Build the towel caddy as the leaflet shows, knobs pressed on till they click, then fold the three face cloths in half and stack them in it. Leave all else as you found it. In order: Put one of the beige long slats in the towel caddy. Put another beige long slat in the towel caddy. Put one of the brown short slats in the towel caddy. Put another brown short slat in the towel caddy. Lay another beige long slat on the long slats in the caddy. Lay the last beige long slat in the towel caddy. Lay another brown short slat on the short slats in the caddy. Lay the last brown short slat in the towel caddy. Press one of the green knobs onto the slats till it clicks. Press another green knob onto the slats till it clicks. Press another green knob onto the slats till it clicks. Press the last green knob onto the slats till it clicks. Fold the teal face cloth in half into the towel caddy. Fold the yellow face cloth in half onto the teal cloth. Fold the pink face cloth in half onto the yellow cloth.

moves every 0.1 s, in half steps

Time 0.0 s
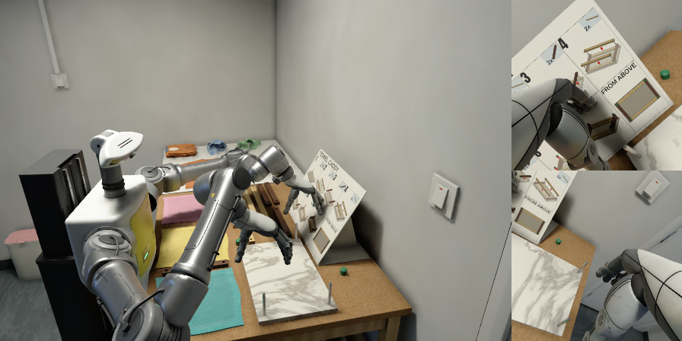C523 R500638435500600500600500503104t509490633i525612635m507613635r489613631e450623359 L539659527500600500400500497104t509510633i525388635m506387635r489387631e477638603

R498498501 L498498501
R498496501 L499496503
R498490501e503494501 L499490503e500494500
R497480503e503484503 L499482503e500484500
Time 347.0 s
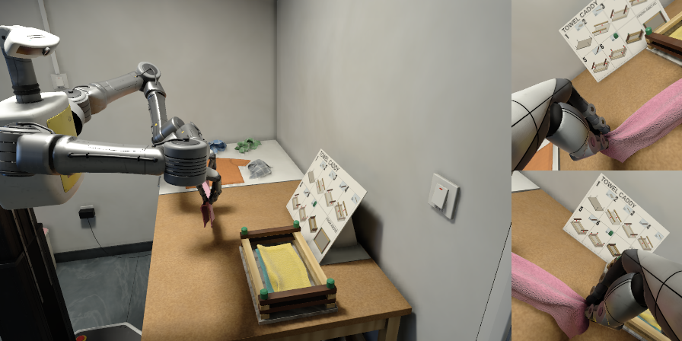C523 R456644528500600500598500518001t516536635i523553635m506554637r489552632e454574441 L447644577500600500402500482002t516465635i527450634m508445638r489449632e381552641

R530490430t503524491 L530490430t503475491e572506458
R530490430t503524491 L529490431t503475491e568504457
R526490429t503524491 L524490430t503475491e564506454
R516492450t503524491 L516492448t503475491e547504464
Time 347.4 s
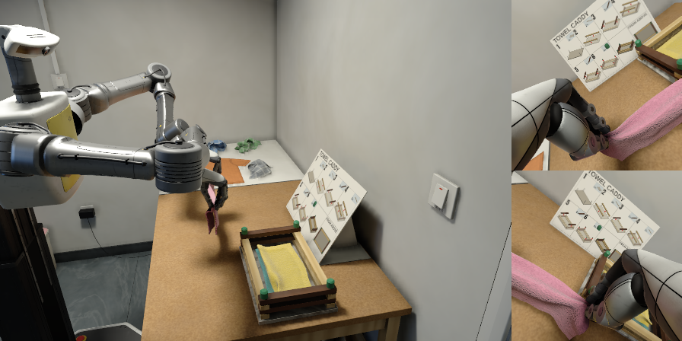C523 R462642514500600500598500518001t516536635i523553635m506554637r489552632e453571426 L454642563499600500402499482002t516465635i527450634m508445638r489449632e395553632

R507496476t503524491 L507496476t503475491
Rt503524491 L499498498499500498500t503475491
Rt503524491 Lt503475491
R496498501t503524491 Lt503475491
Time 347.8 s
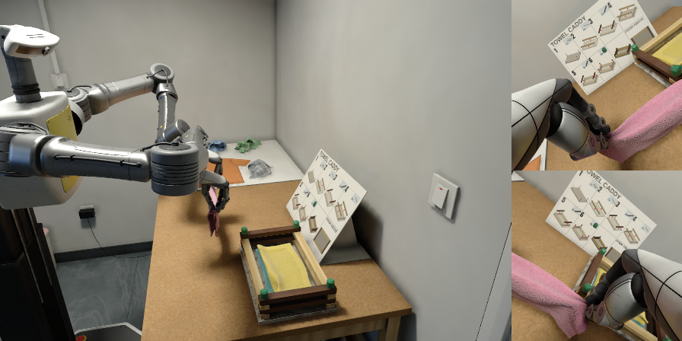C523 R464642511500600500598500518001t516536635i523553635m506554637r489552632e453570423 L455642560500600500402500482002t516465635i527450634m508445638r489449632e397553630

Rt503524491 Lt503475491
Rt503524491 L499498496t503475491
R500498494t503524491 L499498492t503475491
R507496472t503524491 L507496472t503475491
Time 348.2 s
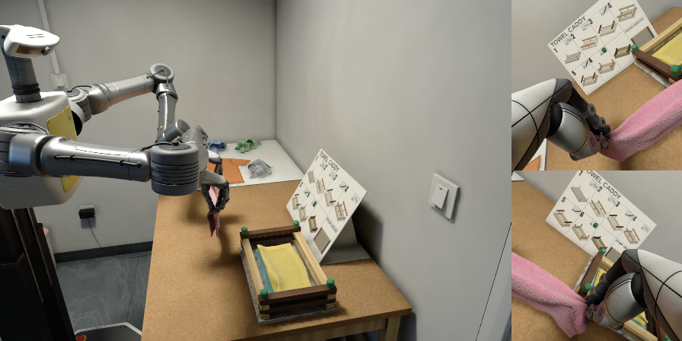C523 R464642511500600500598500518001t516536635i523553635m506554637r489552632e453570422 L455642560500600500402500482002t516465635i527450634m508445638r489449632e398553630

R515494446t503524491 L516494448t503475491
R520494429502500499500t503524491 L520492431501500497500t503475491e557506444
R521494427501500497500t503524491 L520492425t503475491e557502440
R520494429501500497500t503524491 L519494428501500497500t503475491
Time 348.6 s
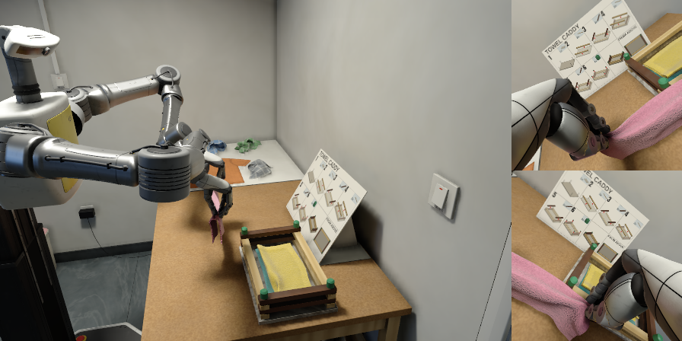C523 R467641499501600500598499518001t516536635i523553635m506554637r489552632e449568409 L459641548501600500402501482002t516465635i527450634m508445638r489449632e407554621

R519494432t503524491 L519494432t503475491
R517494433t503524491 L517494435t503475491
R517494433499500498500t503524491 L517492433501500497500t503475491e543506442
R519494432t503524491 L517492433t503475491e541502437
